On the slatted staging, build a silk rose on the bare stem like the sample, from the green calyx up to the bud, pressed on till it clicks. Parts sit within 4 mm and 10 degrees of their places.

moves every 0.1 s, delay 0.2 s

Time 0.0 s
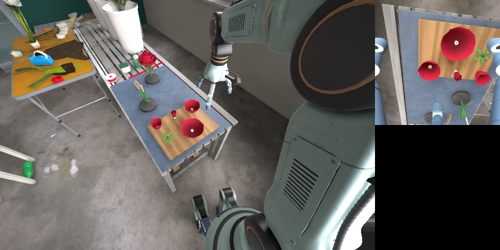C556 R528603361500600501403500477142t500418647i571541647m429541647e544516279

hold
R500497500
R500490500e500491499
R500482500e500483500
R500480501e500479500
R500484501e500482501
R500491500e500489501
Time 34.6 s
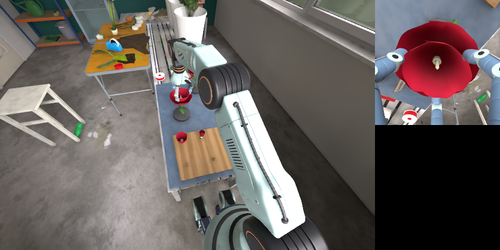C556 R490634396500600500403500475084t500446647i543523647m458523647e523558317

Rt500501500m502500500
R500500500t500499500i499499500m500499500
R500497500i501500500m499500500
R500489499t500496500i503501500m497501500
R500481495t500494500i505503500m495503500
R501478481t500493500i510506500m490506500
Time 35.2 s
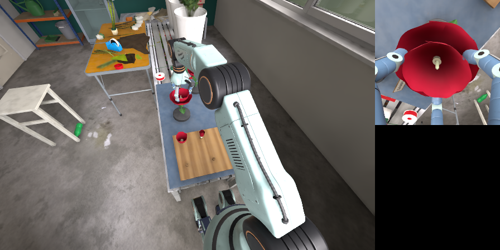C556 R490634396500600500403500475085t500446647i543524647m457523647e523557317

R501481466t500496500m492506500
R502489455i506504500m494505500
R502500450m498502500
R502508448m499501500
R502515449
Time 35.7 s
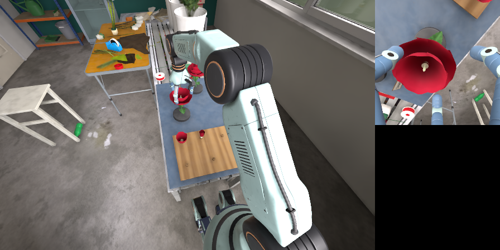C556 R491625381500600501403500475105t500439647i553529647m447530647e526536303

R502521451
R502527455
R501533459
R501538464
R501542473
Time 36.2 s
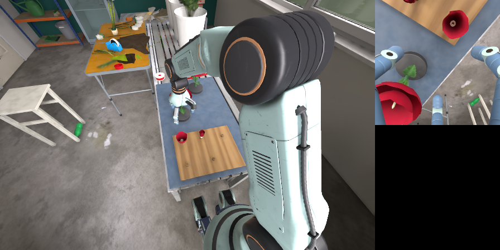C556 R492636354500600501403500475106t500439647i553530647m446531647e528526291

R501543482
R501537490
R500526496
R500513499
hold
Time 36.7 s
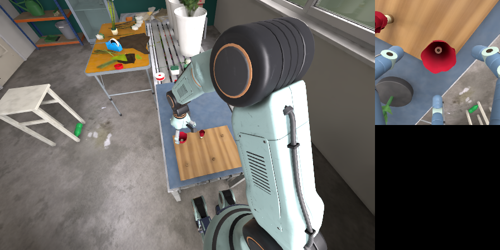C556 R492657343500600500403500475106t500439647i553530647m446531647e524531295

hold
R501507499t500506500i496498500m504498500
R501515499t500512500i490495500m509495500
R500516499
R500512500t500508500i490495500m509495500
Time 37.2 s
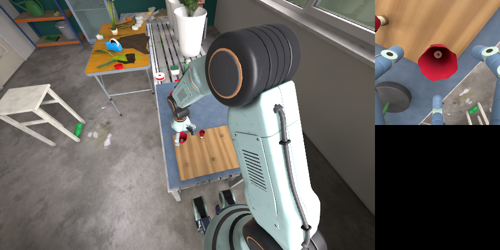C556 R492662343500600500403500475102t500442647i551529647m448530647e523533297

R500507500i490494500m509495500
Rt500503500i490494500m510494500
Rt500508500i489494500m510494500
Rt500511500i495497500m511494500
Rt500512500i495497500m505497500
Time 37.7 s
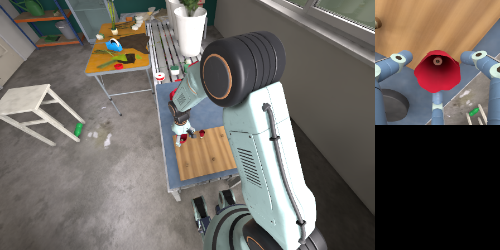C556 R492666343500600500403500475073t500453647i536521647m462522647e522535299

Rt500506499i496498499m505497499
Rt500501499i498499499
Rt500501499i496498498m505497498
R500498500i497498499
R500489500m504498499
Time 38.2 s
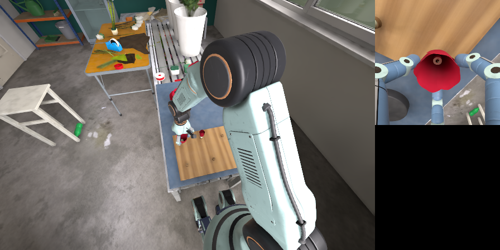C556 R492666343500600500403500475057t500463646i532518647m469518647e522535299

R500478501t500502500
R500466504m503499500
R500457510
R500453517
R499455524
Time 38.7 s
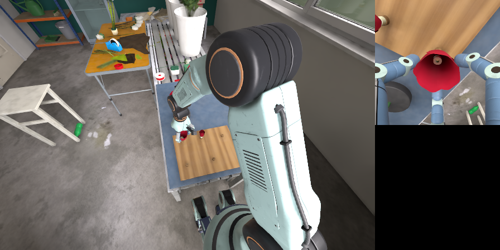C556 R492654344500600500403500475056t500463646i532517646m469517647e526528293

R499458530
R498461534
R498465538
R499469541
R499472544
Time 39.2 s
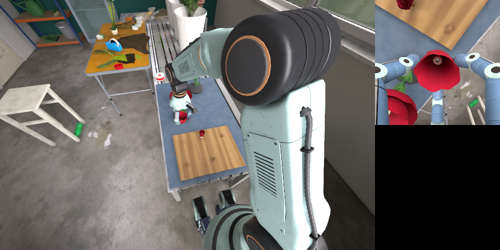C556 R492631359500600500403500475056t500463646i531517646m470517647e528527293

R498475546
R498480547
R498486548
R498497544m502498500
R498507536
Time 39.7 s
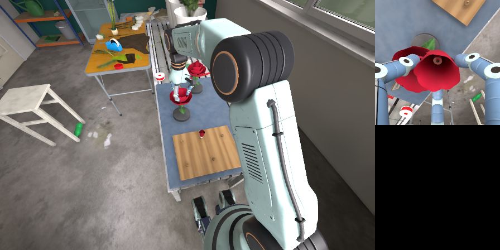C556 R491617383500600500403500475055t500463646i531517646m470517647e525542307

R499515521
R500518509
R500511502
hold
R500501500
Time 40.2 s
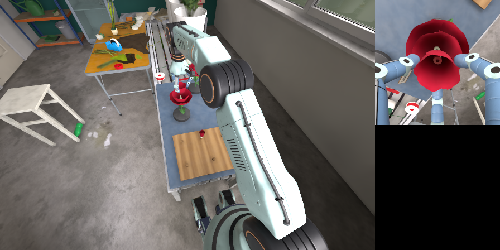C556 R491622396500600500403500475055t500463646i531517646m470517647e523555316

hold
R500501500
R499504500
R498509500
R498511500
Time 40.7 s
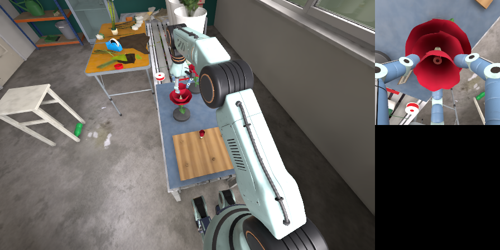C556 R491623396500600500403500475055t500463646i531517646m470517647e523555316

R500511500
R500512500
R500513500
R500511500
R500507500
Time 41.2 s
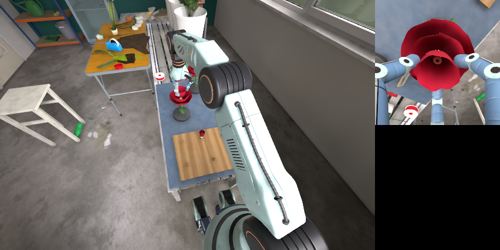C556 R490628396500600500403500475055t500463646i531517646m470517647e523556316

R500504500
hold
Rt500502500i499499500m501498499
Rm501499499
hold
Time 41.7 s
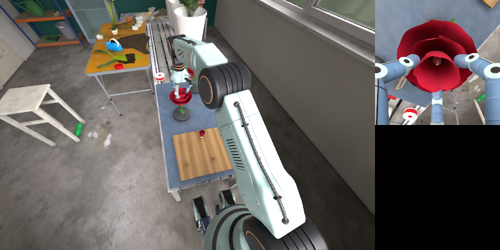C556 R490632396500600500403500475054t500463646i531517646m470516647e523557317

R500499501t500501500
R500496501t500499500i501501500m499501501
R500487500t500496500i503502500m497502501
R501476498t500494500i505503500m495503500
R504465494t500493500i506504500m492505500
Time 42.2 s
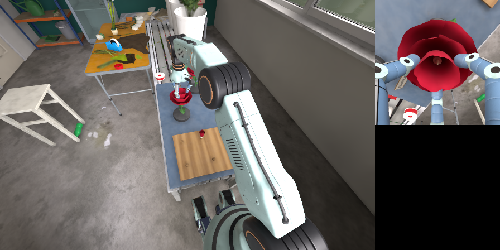C556 R490630396500600500403500475056t500463647i531517646m470517647e523556316

R508461488t500496500m494504499
R515472478
R521490469
R525508463i501501500
R526521461
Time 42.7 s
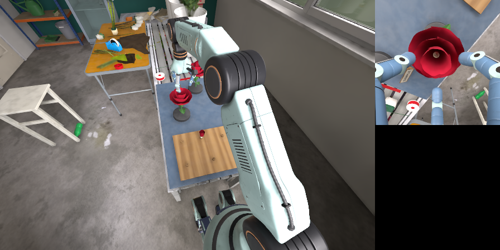C556 R495615389500600501403500475071t500457647i537521646m462521647e528540307

R525530462
R524535464
R523537466
R522538467
R521539468
